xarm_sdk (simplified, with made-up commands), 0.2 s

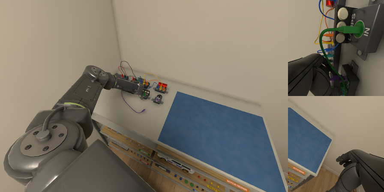R 343 -421 309, 1 0 -100, 100 1 1, 81, tips 13 -10 103, 18 89 104, 3 90 105, -11 90 102, -24 88 86. L 590 513 36, -6 70 -71, -99 -13 -5, 3, tips 12 -29 90, 15 -50 93, 5 -38 53, -8 -36 47, -19 -36 42. Base. Head 37 46. Camera 116 46 624, 56 42 -72, 60 -80 0
right.set_servo_cartesian([343.1, -420.6, 309.4, 179.7, -0.1, 90.4])
right.set_gripper_position(850)
right.move_thumb(12.5, -10.4, 103.3)
right.move_index(17.7, 89.0, 104.3)
right.move_middle(3.3, 89.6, 105.3)
right.move_ring(-10.5, 89.9, 102.2)
right.move_little(-23.7, 87.9, 85.7)
left.set_servo_cartesian([590.0, 513.2, 36.2, -176.3, 44.8, -79.7])
left.set_gripper_position(26)
left.move_thumb(12.2, -28.8, 90.1)
left.move_index(15.0, -49.6, 92.6)
left.move_middle(5.4, -38.2, 53.0)
left.move_ring(-8.3, -36.5, 47.1)
left.move_little(-18.8, -35.5, 42.4)
base.move(0.0, 0.0, 0.0)
head.move(36.6, 45.8)

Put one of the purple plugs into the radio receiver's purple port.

right.set_servo_cartesian([343.6, -420.0, 309.5, 179.8, 0.0, 90.5])
right.move_thumb(12.5, -10.3, 103.3)
right.move_index(17.8, 89.0, 104.3)
right.move_ring(-10.6, 89.9, 102.2)
left.set_servo_cartesian([589.1, 514.9, 30.0, -176.5, 44.8, -79.8])
left.set_gripper_position(1)
left.move_thumb(18.5, -54.5, 70.8)
left.move_index(21.9, -23.4, 69.9)
left.move_ring(-8.3, -36.5, 47.0)
left.move_little(-18.5, -35.6, 42.3)
